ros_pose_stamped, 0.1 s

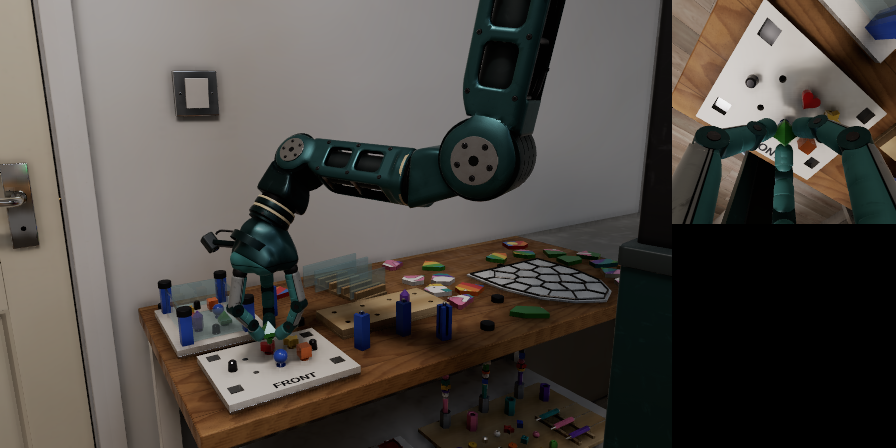R 381 164 73, 1 -1 -100, -1 -100 1, 19, tips 0 -17 152, 16 9 152, -16 9 152. Base. Camera -234 516 381, 77 -60 -22, -62 -78 -3
pose: {position: {x: 0.3813, y: 0.1636, z: 0.0733}, orientation: {x: 1.000, y: -0.007, z: 0.004, w: 0.004}}
gripper: {position: 0.0189}
thumb: {thumb_x: 0.0000, thumb_y: -0.0168, thumb_z: 0.1521}
index: {index_x: 0.0157, index_y: 0.0090, index_z: 0.1521}
middle: {middle_x: -0.0159, middle_y: 0.0092, middle_z: 0.1520}
base: {forward: 0.0000, left: 0.0000, turn_left: 0.000}

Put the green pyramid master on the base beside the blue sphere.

pose: {position: {x: 0.3725, y: 0.1916, z: 0.0632}, orientation: {x: 0.999, y: 0.050, z: 0.000, w: 0.002}}
gripper: {position: 0.0040}
thumb: {thumb_x: 0.0000, thumb_y: -0.0091, thumb_z: 0.1487}
index: {index_x: 0.0055, index_y: 0.0025, index_z: 0.1469}
middle: {middle_x: -0.0047, middle_y: 0.0026, middle_z: 0.1469}
